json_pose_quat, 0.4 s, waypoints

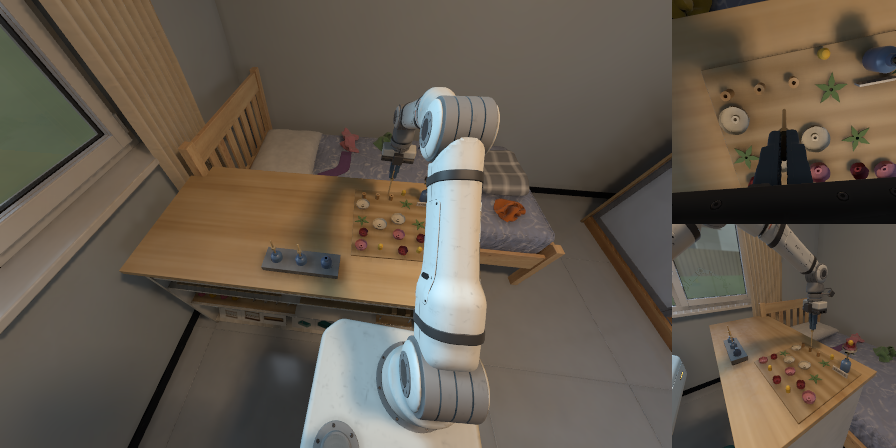R 711 68 176, 1 0 -100, -3 -100 0, 5. Base. Camera -2 163 757, 60 11 -79, 17 -98 0
{"arm": {"position": [0.711, 0.068, 0.176], "rotation": [0.001, 1.000, -0.013, 0.003], "gripper": 0.005}, "base": [0.000, 0.000, 0.000]}

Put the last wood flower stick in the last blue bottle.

{"arm": {"position": [0.570, 0.152, 0.198], "rotation": [0.001, 1.000, -0.013, 0.001], "gripper": 0.000}}
